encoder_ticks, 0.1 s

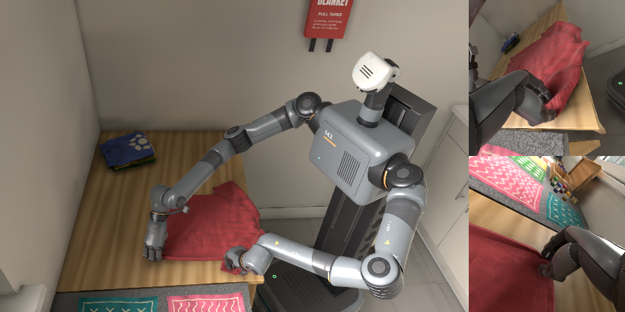R joints 50 33 -49 55 79 -47 -32, 708 -175 17, 0 0 -100, 67 74 0, 18, tips 17 28 123, 25 63 125, 6 63 125, -14 63 121. L joints 62 48 -87 102 90 -35 -32, 482 9 17, -1 1 -100, 0 100 1, 21, tips 16 -26 124, 25 -64 124, 6 -63 124, -14 -63 121. Torso joints 636. Base. Camera 944 582 1156, -43 -63 -65, -86 51 8
2618,2421,1496,2674,2941,1512,1681,18,17,28,123,25,63,125,6,63,125,-14,63,121,2751,2590,1063,3211,3074,1650,1678,21,16,-26,124,25,-64,124,6,-63,124,-14,-63,121,636,0,0,2048

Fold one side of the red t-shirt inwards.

2613,2420,1498,2670,2946,1514,1673,12,17,30,123,24,58,125,6,58,125,-14,58,121,2749,2580,1063,3198,3078,1650,1673,12,16,-32,124,25,-60,124,6,-59,124,-14,-58,121,636,0,0,2048
